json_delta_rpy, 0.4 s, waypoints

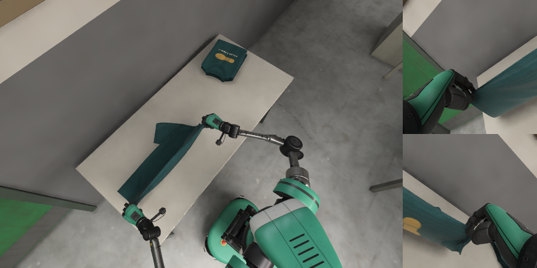R 635 -303 1042, 47 0 -88, 88 0 47, 0, tips 15 44 122, 19 58 125, 5 58 125, -12 53 122, -28 55 109. L 635 309 1041, 46 0 -89, -89 0 -46, 1, tips 18 -42 123, 23 -59 126, 4 -58 126, -13 -51 122, -28 -53 109. Base. Camera 293 172 2248, 24 -31 -92, -78 -62 0

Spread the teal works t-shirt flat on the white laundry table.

{"right": {"position": {"x": -42.1, "y": -0.2, "z": -41.8}, "rotation": {"roll": 0.1, "pitch": 1.1, "yaw": 0.0}, "thumb": {"thumb_x": 3.9, "thumb_y": 25.1, "thumb_z": -13.0}, "index": {"index_x": 0.5, "index_y": -18.4, "index_z": -7.6}, "middle": {"middle_x": 0.1, "middle_y": -9.0, "middle_z": -4.3}, "ring": {"ring_x": 0.1, "ring_y": 0.4, "ring_z": -0.2}, "little": {"little_x": 0.1, "little_y": 0.0, "little_z": 0.0}}, "left": {"position": {"x": -43.4, "y": -0.2, "z": -41.3}, "rotation": {"roll": 0.1, "pitch": 1.2, "yaw": -0.1}, "grip": 0.00, "thumb": {"thumb_x": 1.6, "thumb_y": -28.9, "thumb_z": -15.2}, "index": {"index_x": -3.0, "index_y": 20.6, "index_z": -8.5}, "middle": {"middle_x": -0.4, "middle_y": 10.2, "middle_z": -5.0}, "ring": {"ring_x": 0.0, "ring_y": 0.1, "ring_z": 0.0}, "little": {"little_x": 0.1, "little_y": 0.6, "little_z": 0.0}}, "base": {"forward": -0.2, "left": 0.0, "turn_left": 0.0}}
